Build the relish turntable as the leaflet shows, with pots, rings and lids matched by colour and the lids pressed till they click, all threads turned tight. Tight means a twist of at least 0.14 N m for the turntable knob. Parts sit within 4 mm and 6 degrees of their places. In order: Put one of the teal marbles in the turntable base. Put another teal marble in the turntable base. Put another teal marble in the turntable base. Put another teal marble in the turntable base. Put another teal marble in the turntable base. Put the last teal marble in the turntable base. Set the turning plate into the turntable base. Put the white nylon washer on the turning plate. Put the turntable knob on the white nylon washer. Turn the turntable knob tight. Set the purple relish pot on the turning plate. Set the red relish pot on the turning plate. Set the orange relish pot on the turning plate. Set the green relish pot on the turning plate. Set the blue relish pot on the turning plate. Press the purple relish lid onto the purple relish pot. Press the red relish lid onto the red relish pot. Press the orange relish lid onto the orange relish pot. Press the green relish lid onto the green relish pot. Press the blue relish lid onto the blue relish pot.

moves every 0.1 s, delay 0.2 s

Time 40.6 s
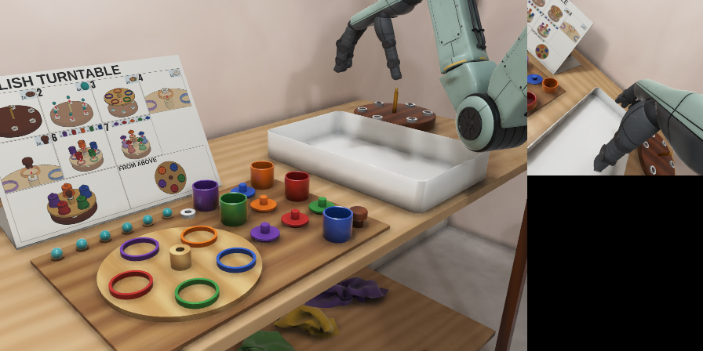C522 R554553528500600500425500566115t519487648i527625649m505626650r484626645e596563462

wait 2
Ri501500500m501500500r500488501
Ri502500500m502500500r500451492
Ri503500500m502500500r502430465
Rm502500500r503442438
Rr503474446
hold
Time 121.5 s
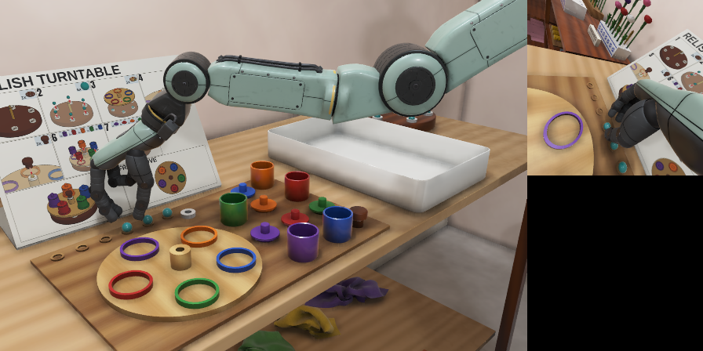C522 R437601450500600500401500511024t520535649i531578650m508578650r487549579e553542447

R500508500
R500506500
R500503500
Rt500500499
hold
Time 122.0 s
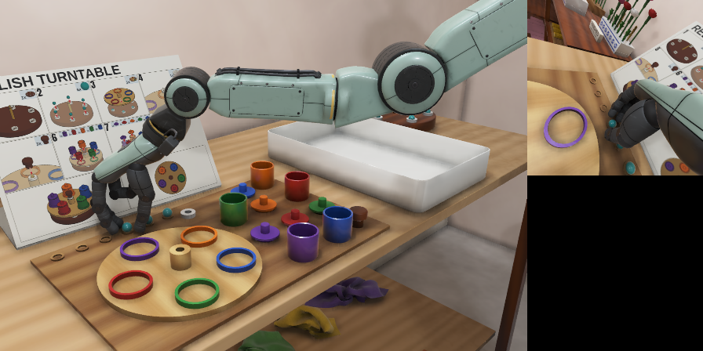C522 R437605450500600500401500511024t519535649i531578650m508578650r487549579e553541447

hold
Rt500502500i500497500m500498500
Rt500504501i500494500m500495500
Rt500504500i500493499m500495500
Rt500505500i500493499m500495500
Rt500506500i500494500m500495500
Rm500495500
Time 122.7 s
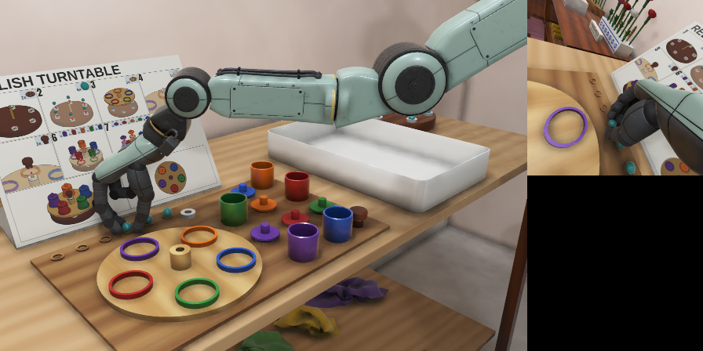C522 R437605450500600500401500511015t520538649i531571650m508572650r487549579e553541447

Rt500503500i500501500m500498500
Rt500505498i499498499m500498499
Rt501508497i499496498m500497498r500500496
R500499500
R500495500i499495498m500496498
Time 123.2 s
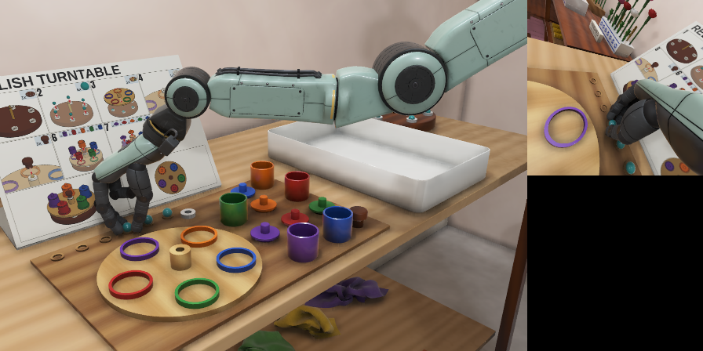C522 R437605450500600500401500511010t520541649i531569650m508570650r487549579e553541447

R500488500i499495499m500495498r500500497
R500484500r500500497
R501487500
R500491500m500497499r500501497
hold
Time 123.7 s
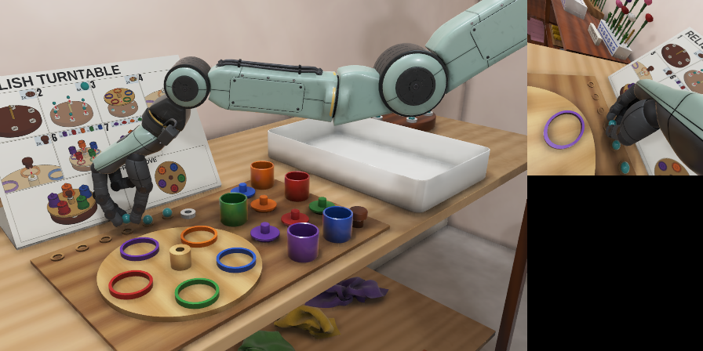C522 R437599450500600500401500511009t520541649i531568650m508569650r487549573e553542447

R500498500
Rt500508498r500501498
hold
R501500501
R504498505500501500500
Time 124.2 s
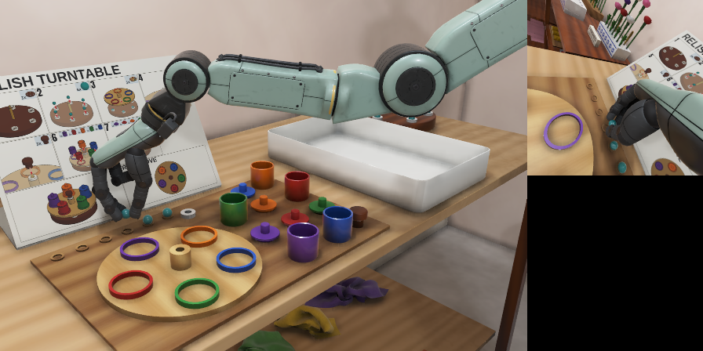C522 R437598450500600500401500511009t519541649i531568650m508569650r487550570e553542447

R508496511500502500500
R516492521500504500500
R523489530500505500500
R528487536500506500500
R531486539500507499500
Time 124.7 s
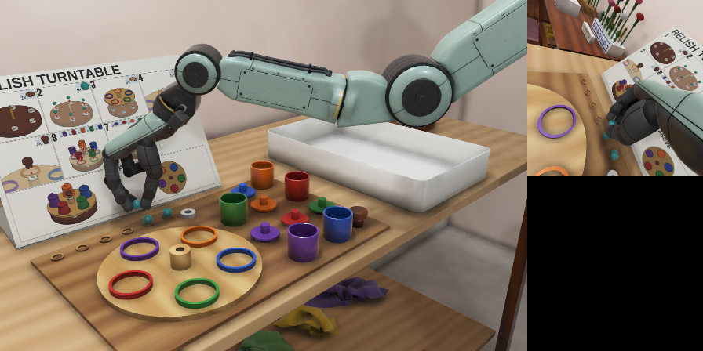C522 R443595459500600500401500517009t519541649i531568650m508570650r487551569e559549450

R532486540500508499500
R531486540500508499500
R531488541500507499500
R532490541500507499500
R532491541500508499500
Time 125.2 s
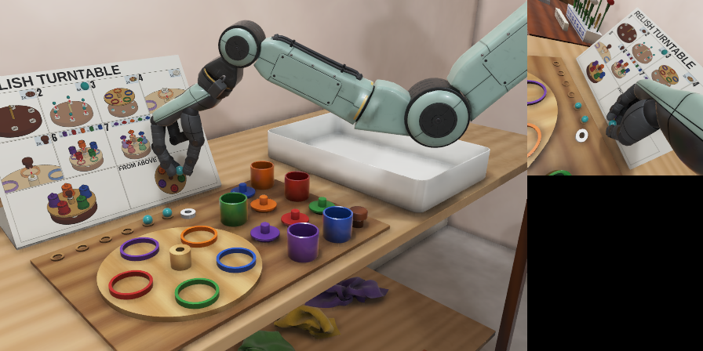C522 R459588478499600500404499529009t519541649i531568650m508570650r487551569e568558457

R532493541500508499500
R532496541500508499500
R532497542500508499500
R532499542500508499500
R532500542500507499500
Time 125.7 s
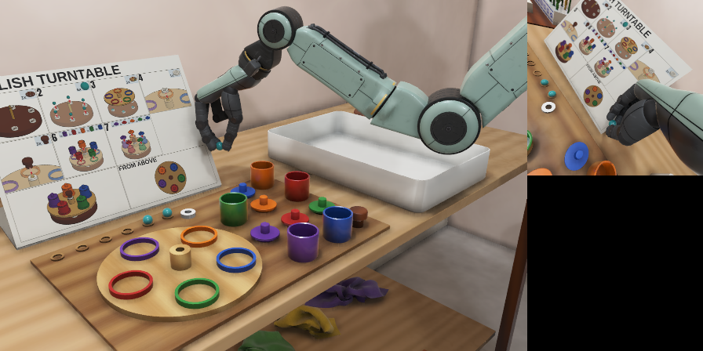C522 R478584504499600500410499544009t519541649i531568650m508570650r487551569e580564466

R532500541500507499500t502507498m500496498
R532500541500508499500
R532500541501508499500
R533500541501508500500
R533500541500508500500
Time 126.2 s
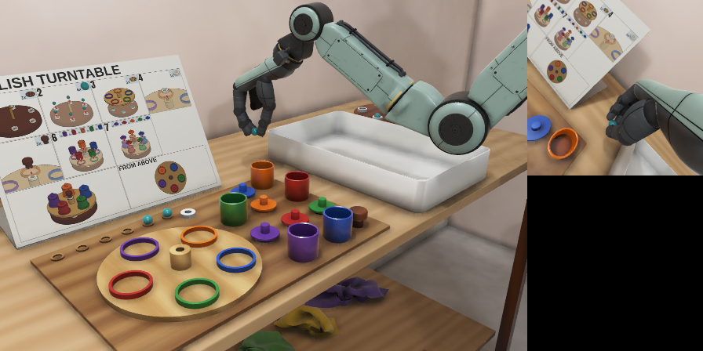C522 R496584527500600500418500557009t520540649i531568650m508569650r487551569e588567474

R532500541500508499500
R531499541500508499500
R532500541501507500500
R533500541501507500500
R532500540500508499500
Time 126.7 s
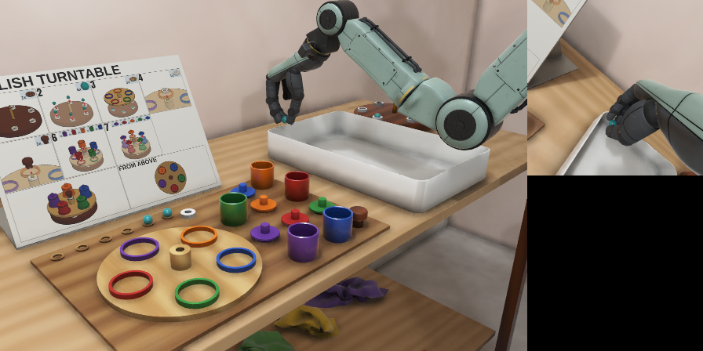C522 R514584550500600500427500569009t520540649i531568650m508569650r487551569e595568482

R532499541500508499500
R532500541501508500500
R532500541501508500500
R532500541500508500500
R532499541500508500500
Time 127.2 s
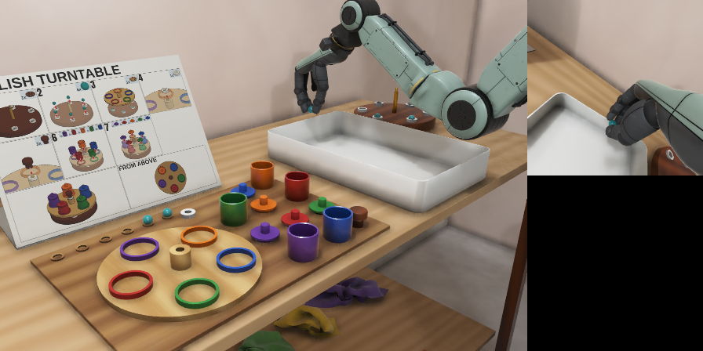C522 R532584573500600500438500579009t520540649i531568650m508569650r487551569e600565491

R532500541501508500500
R532501540501507499500
R532501540501507499500
R532502541501508500500
R532504541501508500500
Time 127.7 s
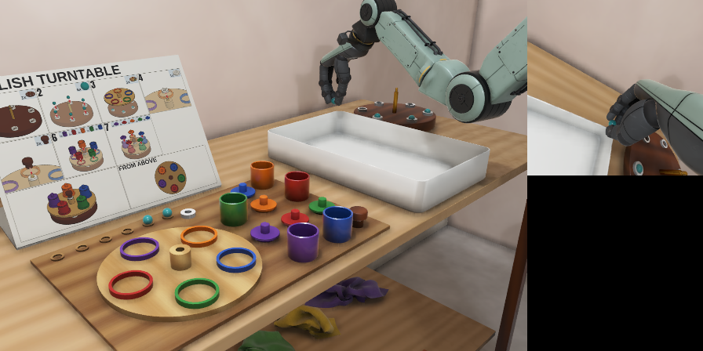C522 R549584596500600499450501587009t520540649i531568650m508569650r487551569e605560502

R532507540501508500500
R532508540501508500500
R529508537501507500500
R525508532501506500500
R518507523501505500500
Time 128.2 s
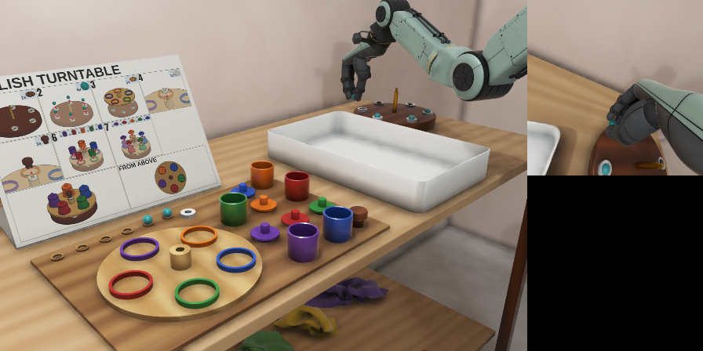C522 R567588618500600499464501593009t520540649i531568650m508569650r487551569e611552514

R511504513t500507499m499497499
R504501506
R501500502
R500500500501501500500
hold
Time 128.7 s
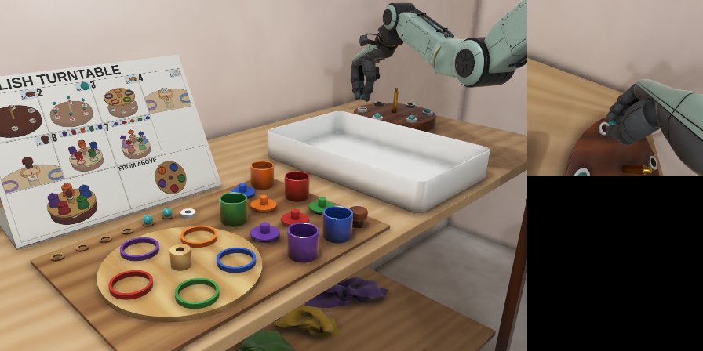C522 R572590626500600499468500595009t520540649i531568650m508569650r487551569e613548518

hold
hold
hold
R500504500
R499509500
R499513500
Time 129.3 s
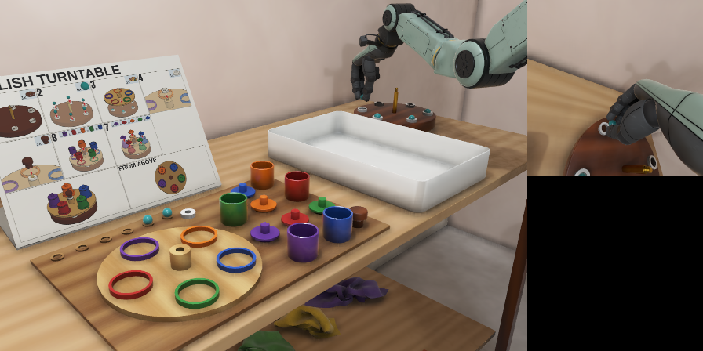C522 R572591626500600500468500595009t519541649i531568650m508569650r487551569e613548518

R500514500
R500511500
R500507500
hold
hold
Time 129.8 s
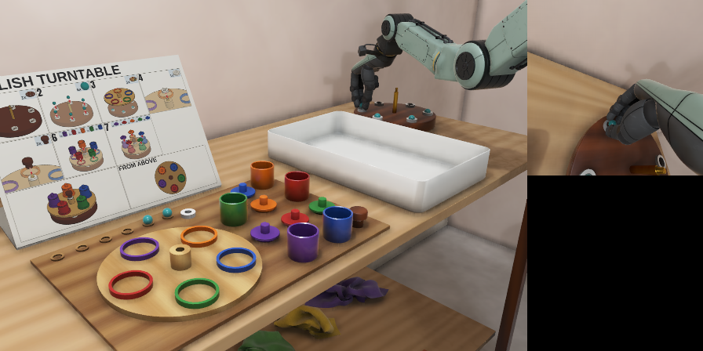C522 R572597626500600500468500595009t519540649i531568650m508569650r487551569e613549517

Rt500506498i500497499m500498499
Rt500502500i500499500m500499500
Rt500499500i500501500m500501500
hold
Rt500499500i500501500m500502500
Ri500502500
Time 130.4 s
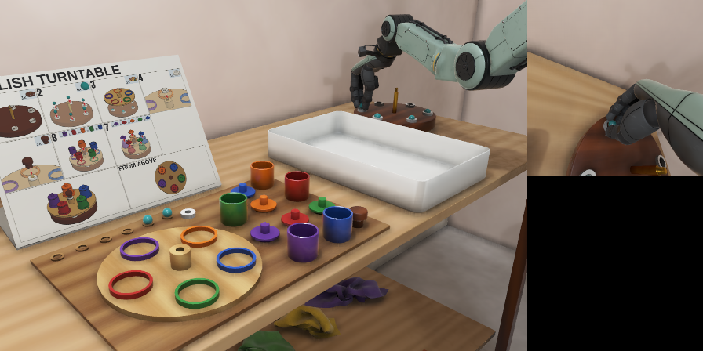C522 R572597626500600500468499595011t519539650i531569650m508569650r487551569e613549517

Rt500497500i500503500m500504501
R500501500t500496499i500506500m500507501r500499503
Rt500498499m500508501r500499506
Rt500500499m501508501r500498507
Rt500501500r500499506
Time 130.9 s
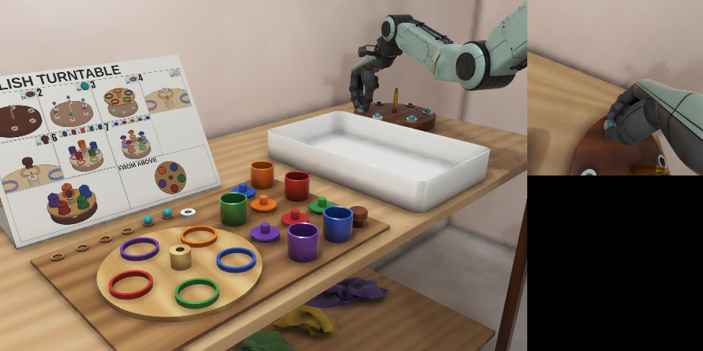C522 R572597626500600500468500595018t519536649i531574650m507573649r487550571e613549517

Rt500501500m500499500r500499504
Rm500497500r500500503
Rm500497500
hold
R500499500m500499500
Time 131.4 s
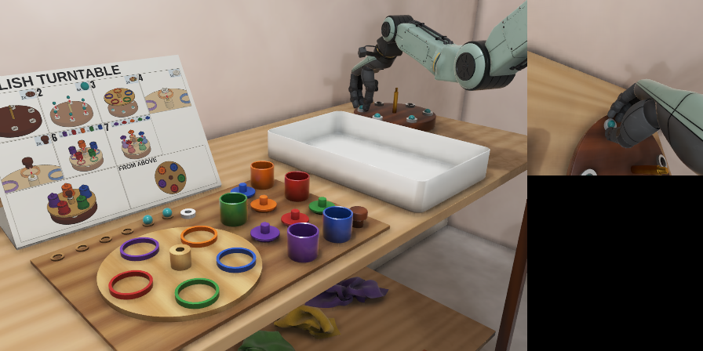C522 R572597626500600500468500595020t519537649i531575650m508577650r487548579e613549517

R500493500
R499486498t500499500i500501500m500501500
R491481489500498500500t500498500i500502500m500502500
R482481477500495500500m500502500
R474485466500493499500
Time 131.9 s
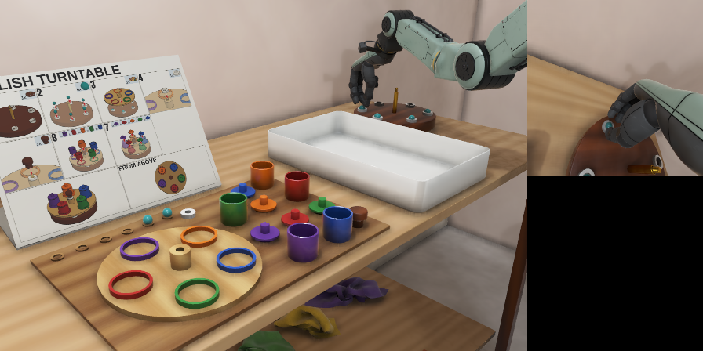C522 R572593625500600500468499595021t519536649i531576650m508576650r487549580e613549517

R469491460499492499500
R467494458499492500500
R467494457499491500500
R467494457499491500500
R467495457499492500500
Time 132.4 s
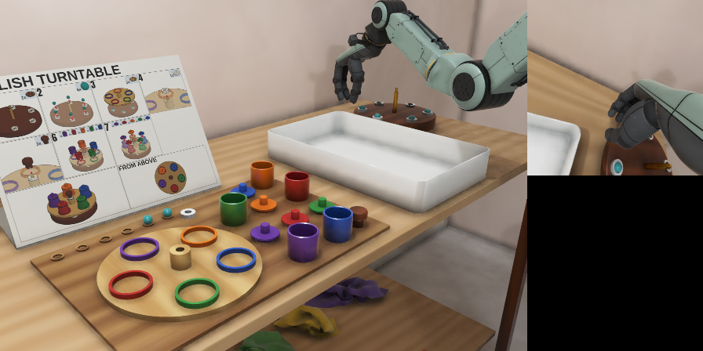C522 R555586603500600501454499589024t519535649i531577650m508577650r487549580e607559505

R466497457499492500500
R466498457499491500500
R467498457499491500500
R467499457499491500500
R467500457499491500500
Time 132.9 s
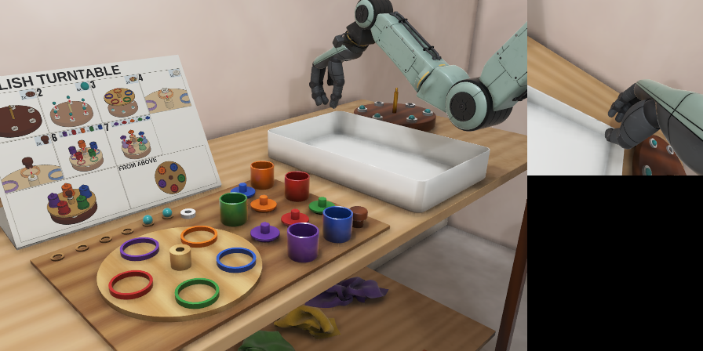C522 R537584579500600501441499580024t519535649i531577650m508577650r487549580e602565493

R467501457499492500500
R467500458499492500500
R467501458499491500500
R468502458499491500500
R467502457499492500500
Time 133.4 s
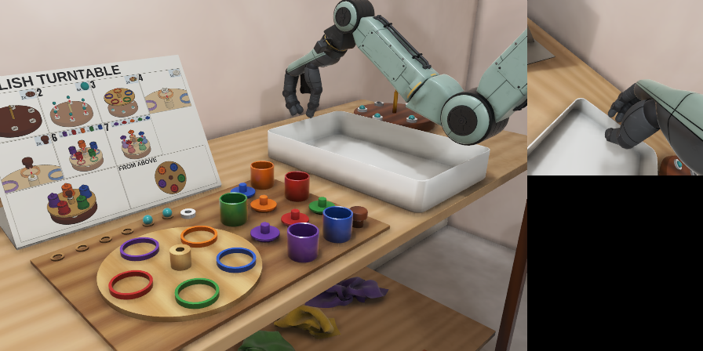C522 R518584555500600500428500570024t519535649i531577650m508577650r487549580e597568484

R467502458500492500500
R467503458500492501500
R467503458499492501500
R468504458499491500500
R468505458500491500500
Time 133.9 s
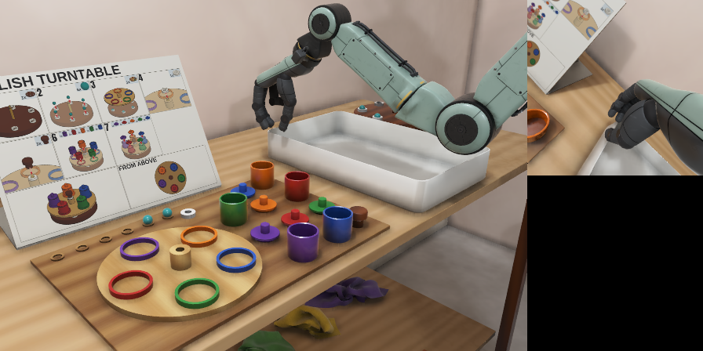C522 R500585531500600500418500558024t519535649i531577650m508577650r487549580e590568475

R468506458500492500500
R468505458499492501500
R468505458499492501500
R468506458500492501500
R467506458500492501500
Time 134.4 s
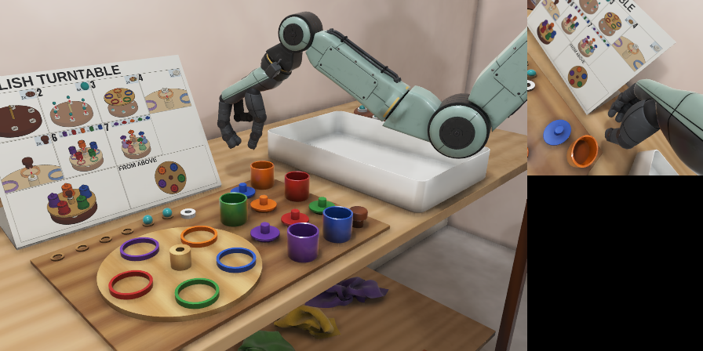C522 R482588507501600500410501544024t519535649i531577650m508577650r487549580e583566467

R468505458500491500500
R468505458500491500500
R468505458499492501500
R468506458499492501500
R467506459500492501500
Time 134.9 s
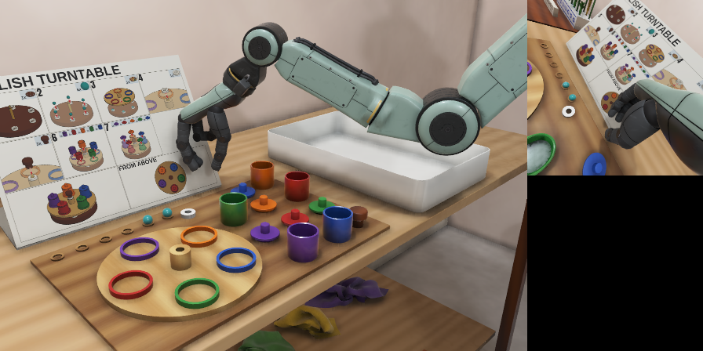C522 R465592484501600500404501529024t519535649i531577650m508577650r487549580e573561459

R468505459500492501500
R470505461499492501500
R473504465499493501500
R481503475500495501500
R489501486
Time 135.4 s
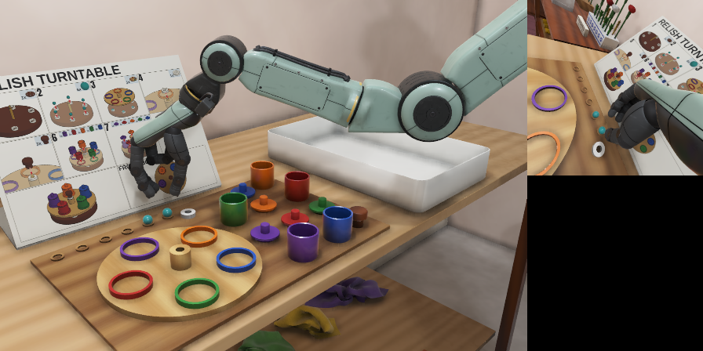C522 R448595461501600500401501514024t519535649i531577650m508577650r487549580e562552452

R495500494500499501500
R498500499
hold
hold
hold
hold
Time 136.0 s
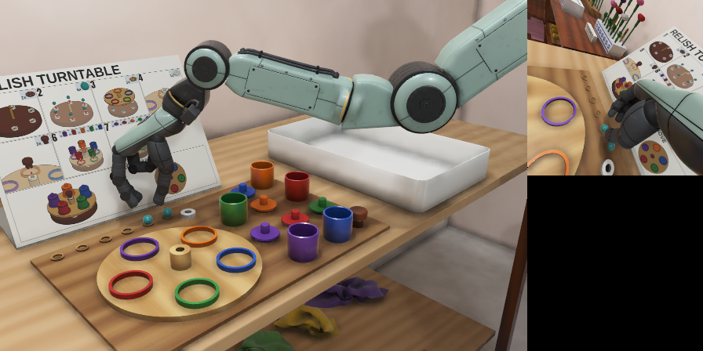C522 R444595457500600500401500511024t519535649i531577650m508577650r487549580e560550450

hold
R500503500
R501508500
R501514500
R500518500
R500516500
R500511500
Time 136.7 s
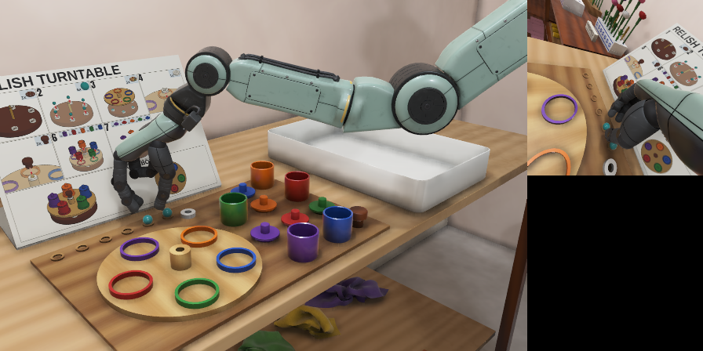C522 R445600457501600500401501511024t519535649i531577650m508577650r487549580e560550450

R500508500
R501506500
R501503500
hold
Ri500500499
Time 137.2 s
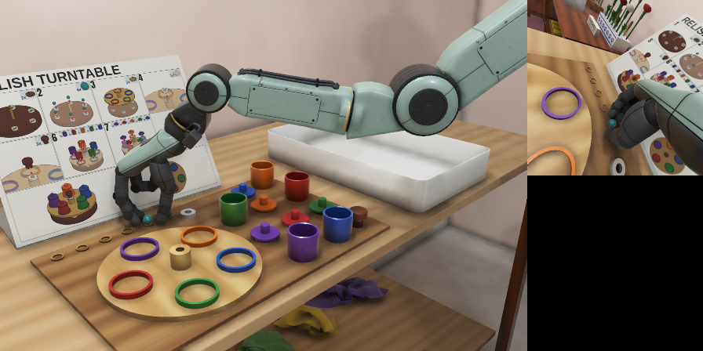C522 R445605457500600500401500511024t519535649i531577650m508577650r487549580e561551450

hold
Rt500502500i500497500m500498500
Rt500505500i500496500m500495500
Ri500496500m500495500
Rt500505500i500495500m500495500
Rt500505500i500496500m500495500
Rt500505500i500495500m500498500
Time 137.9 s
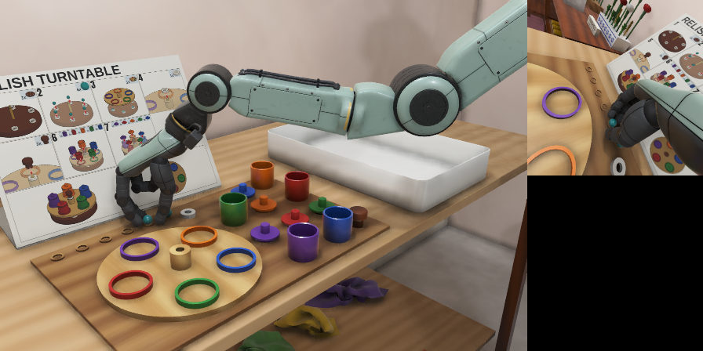C522 R445605457501600500401501511016t519538649i531573650m508573650r487549580e561551450

Rt500506500i500499500m500500499
Rt500503499i499499500m500497499
Rt501506498i499497499m500495499r500500497
Rt501506497m500494498r500500496
R500501500t501506498
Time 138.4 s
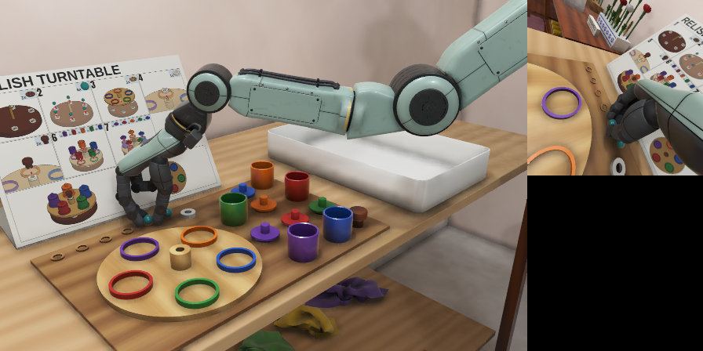C522 R445605457500600500401500511011t519541649i531571650m508571650r487549580e561551450

R500498500m499496498r500500497
R501494500r500500497
R500488500
R500485500r500501497
R500486500
